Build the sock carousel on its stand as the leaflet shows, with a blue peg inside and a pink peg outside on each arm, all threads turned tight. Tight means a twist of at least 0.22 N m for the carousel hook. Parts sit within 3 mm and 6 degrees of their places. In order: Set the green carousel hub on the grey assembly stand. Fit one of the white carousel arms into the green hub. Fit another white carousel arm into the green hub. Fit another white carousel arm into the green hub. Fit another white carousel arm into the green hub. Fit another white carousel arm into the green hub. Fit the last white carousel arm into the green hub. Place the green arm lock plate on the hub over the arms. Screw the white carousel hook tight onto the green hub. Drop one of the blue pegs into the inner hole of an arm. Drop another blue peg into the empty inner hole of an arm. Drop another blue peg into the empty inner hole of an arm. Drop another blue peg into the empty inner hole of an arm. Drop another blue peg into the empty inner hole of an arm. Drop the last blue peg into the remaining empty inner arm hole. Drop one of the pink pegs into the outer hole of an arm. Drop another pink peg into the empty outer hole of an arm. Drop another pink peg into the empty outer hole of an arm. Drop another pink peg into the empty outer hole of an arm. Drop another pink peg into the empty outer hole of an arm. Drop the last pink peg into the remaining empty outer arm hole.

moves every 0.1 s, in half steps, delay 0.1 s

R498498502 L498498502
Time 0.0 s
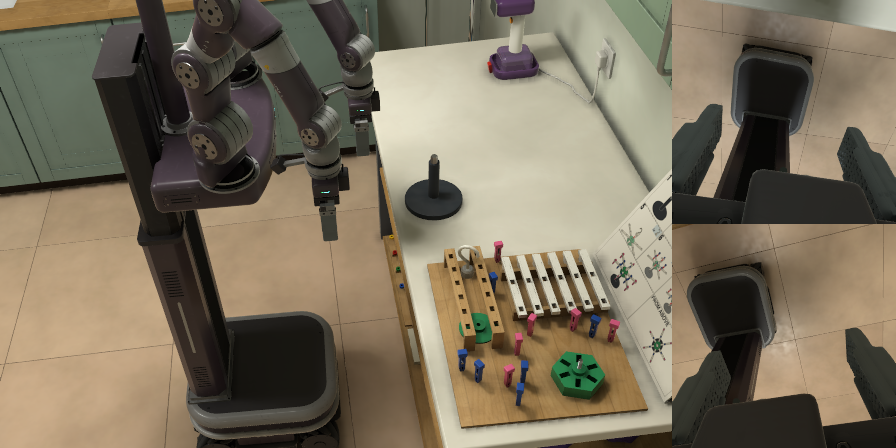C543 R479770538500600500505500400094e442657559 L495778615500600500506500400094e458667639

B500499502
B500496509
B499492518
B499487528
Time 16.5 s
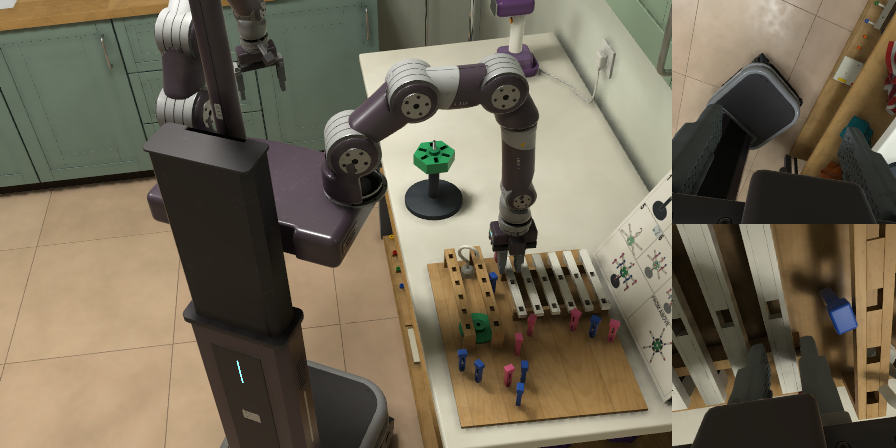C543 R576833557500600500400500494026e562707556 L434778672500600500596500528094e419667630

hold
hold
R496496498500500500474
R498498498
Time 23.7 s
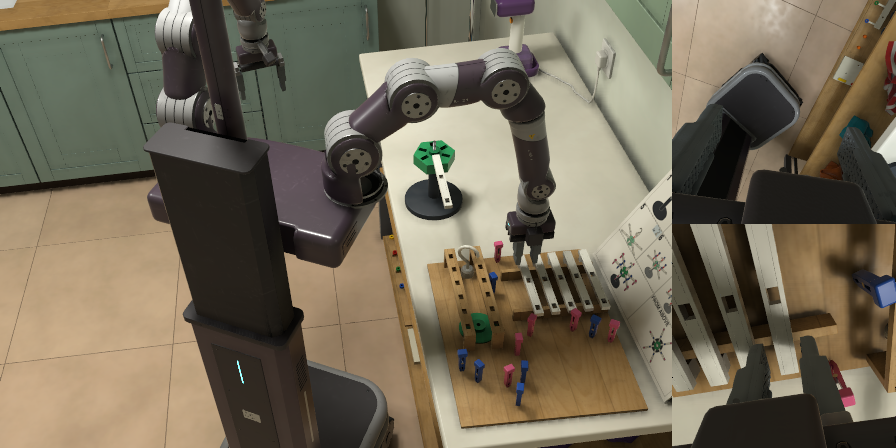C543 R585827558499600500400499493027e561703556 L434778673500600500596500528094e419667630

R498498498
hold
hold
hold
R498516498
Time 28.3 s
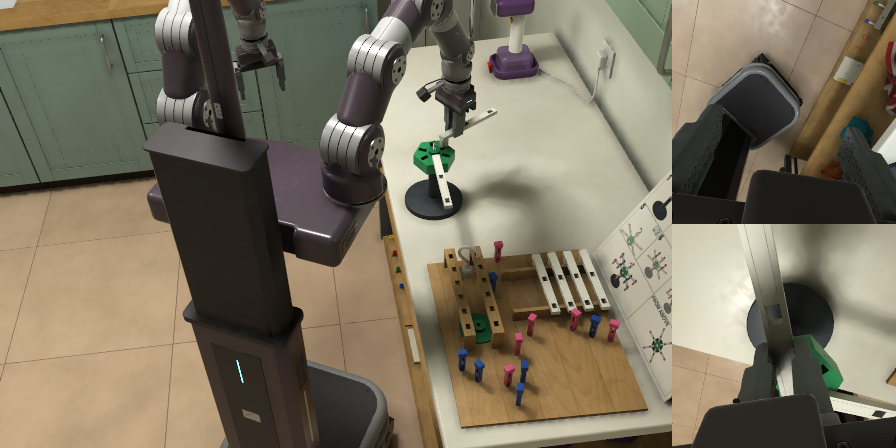C543 R553797642500600501556501417017e527687603 L433778673500600500596500528094e419667630

R498520498
R498524500
R498524498
R498520498
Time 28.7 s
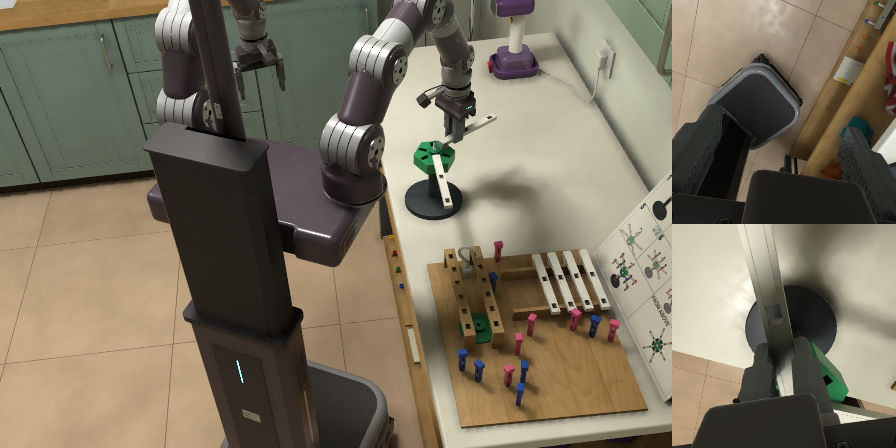C543 R553802642500600501556501417017e528690605 L433778673500600500596500528094e419667630

hold
hold
hold
hold
hold
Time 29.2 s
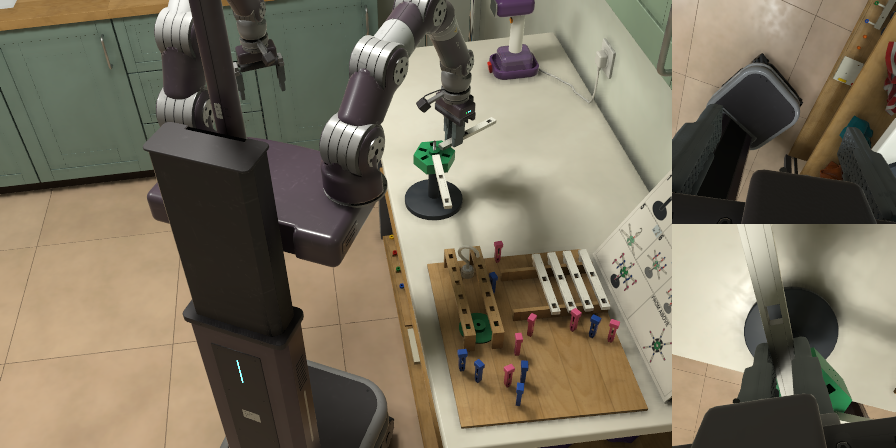C543 R553803642500600501556501417017e528691605 L433778673500600500596500528094e419667630

hold
hold
R498498498500500500510
hold
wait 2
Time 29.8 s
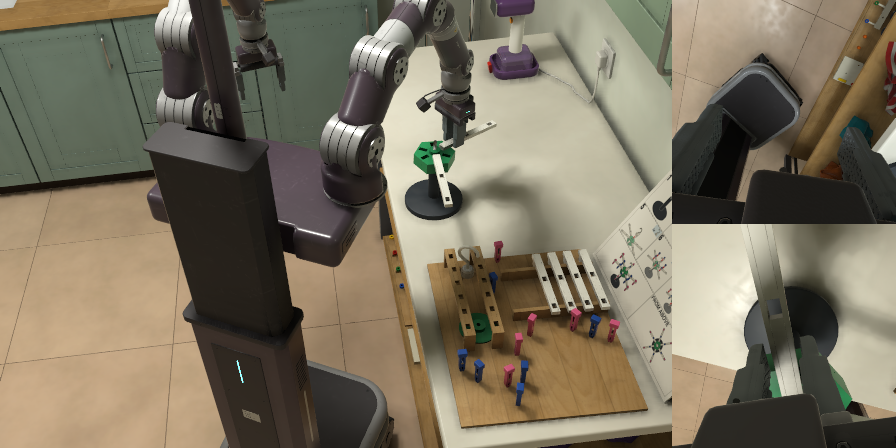C543 R553803642500600501556501417027e528691605 L433778673500600500596500528094e419667630

R500486498
R500468496500502500500
R512458473500518500500
R530462432500546500500
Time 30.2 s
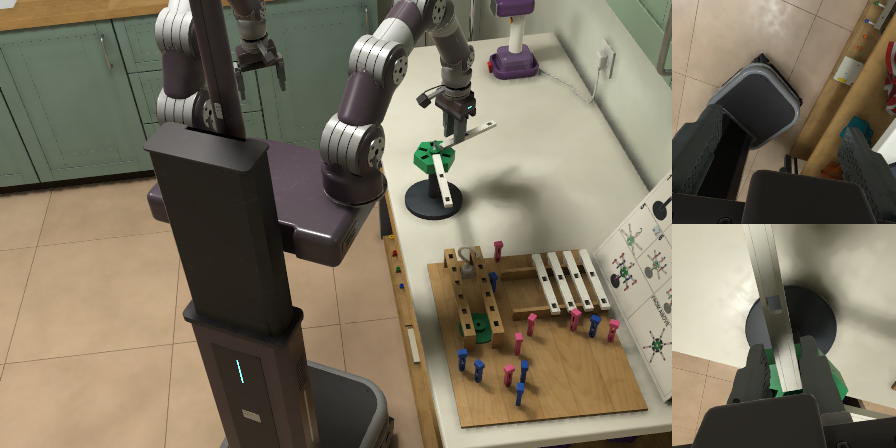C543 R555797639501600502549501413027e528687602 L433778673500600500596500528094e419667630

R546484400500568500500
R552514387498578502500
R555536385498582502500
R555542385498584500500
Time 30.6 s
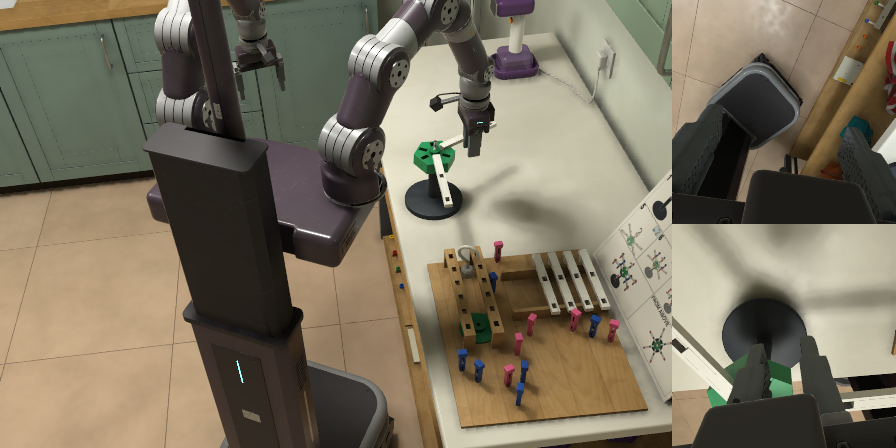C543 R564799619500600502502502400027e536684591 L433778672500600500596500528094e419667630

R555544385498584500500
R553544385498582500500
R553544383498582500500
R555542383498584498500
